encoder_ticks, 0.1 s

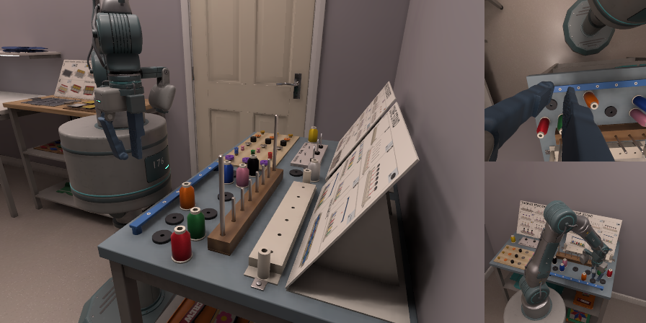R joints 48 15 129 -1 36 -20, 294 -295 162, -1 0 -100, 45 89 -1, 20. Torso joints 236. Base. Camera 716 -834 395, -27 89 -37, 95 30 1
2593,2221,3520,2037,2453,1816,20,236,0,0,2048

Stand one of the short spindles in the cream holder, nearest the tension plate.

2509,2227,3511,2048,2459,1966,20,236,0,0,2048
